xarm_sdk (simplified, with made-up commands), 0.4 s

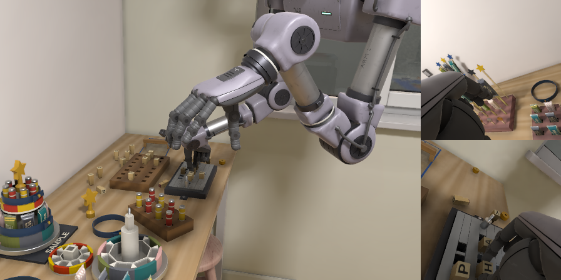R 233 -391 48, -2 -3 -100, -77 -64 3, 4, tips 14 33 124, 22 59 125, 5 45 63, -12 43 56, -28 40 51. L 439 260 394, 17 0 -99, -99 0 -17, 96, tips 15 12 123, 26 -105 124, 5 -106 125, -16 -106 122, -40 -102 103. Base. Camera 663 859 620, -34 -88 -33, -94 35 5
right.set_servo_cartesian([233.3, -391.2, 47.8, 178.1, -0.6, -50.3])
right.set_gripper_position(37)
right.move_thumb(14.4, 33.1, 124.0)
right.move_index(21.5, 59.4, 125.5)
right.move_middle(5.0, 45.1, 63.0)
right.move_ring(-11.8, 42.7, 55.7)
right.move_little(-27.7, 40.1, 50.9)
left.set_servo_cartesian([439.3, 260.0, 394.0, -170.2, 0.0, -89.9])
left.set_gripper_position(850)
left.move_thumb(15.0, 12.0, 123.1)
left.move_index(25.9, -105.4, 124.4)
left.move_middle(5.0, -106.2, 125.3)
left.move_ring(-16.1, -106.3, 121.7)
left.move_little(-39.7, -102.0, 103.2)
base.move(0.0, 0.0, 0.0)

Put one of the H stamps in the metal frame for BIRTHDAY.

right.set_servo_cartesian([233.6, -391.0, 60.5, 178.1, -0.6, -50.3])
right.set_gripper_position(62)
right.move_thumb(14.2, 30.7, 124.2)
right.move_index(21.6, 61.6, 125.1)
right.move_middle(5.0, 44.4, 62.6)
right.move_ring(-11.6, 42.7, 55.6)
right.move_little(-27.5, 40.2, 50.9)
left.set_servo_cartesian([439.4, 260.1, 394.1, -170.2, 0.0, -89.9])
base.move(-0.1, -0.1, 0.0)
